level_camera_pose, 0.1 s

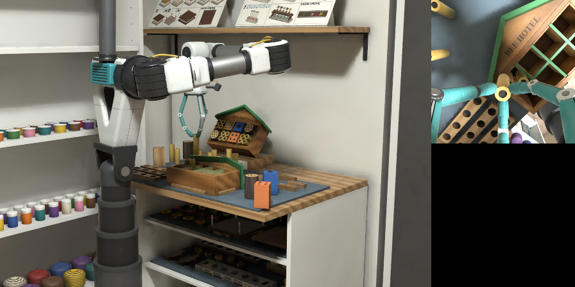R -72 350 2156, 1 100 2, -55 2 -84, 17, tips 0 -16 199, 13 7 199, -12 7 199. Base. Camera 1370, 0 18 98, 100 0 0
R482587789501600502445502416017t500500500i500500500m500500500 B500500500

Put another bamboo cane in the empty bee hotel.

R483589783501600501445501416002t500509497i488493495m513493495
